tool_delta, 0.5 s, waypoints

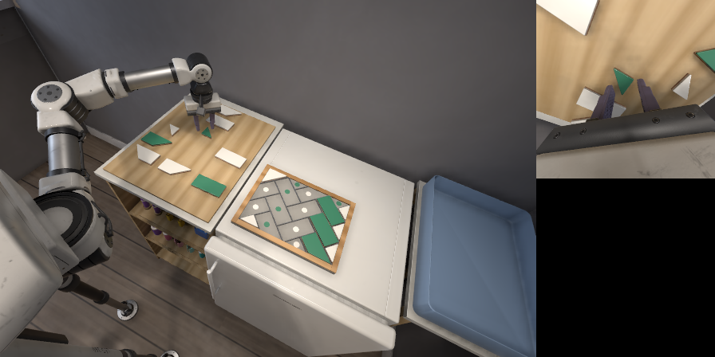R -148 637 693, 0 100 0, -94 0 -34, 40. Base. Camera 1537, 10 80 60, 99 -13 0

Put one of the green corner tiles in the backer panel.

R500501522500500500500
